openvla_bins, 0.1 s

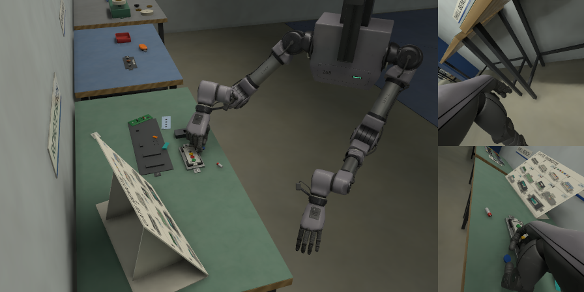R -67 8 1515, 0 82 57, -36 53 -77, 12, tips 16 27 108, 23 66 110, 5 43 74, -11 40 66, -27 37 59. L 312 334 1417, 0 82 57, 40 -52 75, 96, tips 15 12 123, 26 -105 124, 5 -106 125, -16 -106 122, -40 -102 103. Base. Camera 1673, 0 -82 -57

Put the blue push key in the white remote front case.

128 129 128 128 128 128 32 128 128 128 128 128 128 128 128 128 128 128 128 128 128 128 128 128 128 128 128 128 255 128 128 128 128 128 128 128 128 128 128 128 128 128 128 128 128 128 128
